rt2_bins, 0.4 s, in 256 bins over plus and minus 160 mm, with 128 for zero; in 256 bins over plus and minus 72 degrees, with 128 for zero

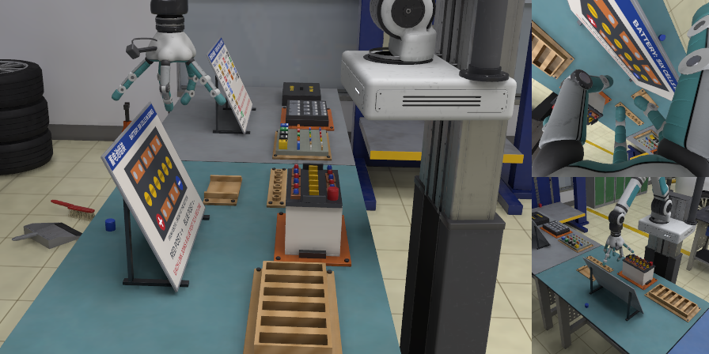R 542 -10 340, 0 0 -100, -16 -99 0, 47, tips 0 -31 147, 113 -36 129, 19 25 146, -18 26 147, -113 -37 129. Base. Camera 400 1410 684, -4 -94 -34, -100 4 1

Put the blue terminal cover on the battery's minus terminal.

0 128 128 128 128 128 128 179 128 128 128 128 128 128 128 128 128 128 128 128 128 128 128 162 110 128
